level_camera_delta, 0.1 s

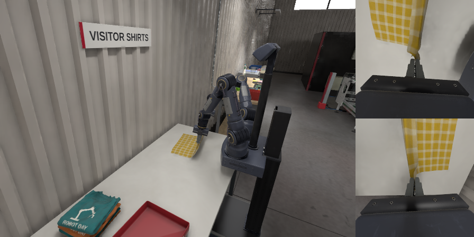R 290 698 1602, -11 99 3, -95 -12 30, 2. L 186 720 1271, -11 99 3, 95 12 -29, 2. Base. Camera 889, 2 39 92, 100 -4 0

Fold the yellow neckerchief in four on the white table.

R510510497500500499499 L511510497500500499498 B500500500
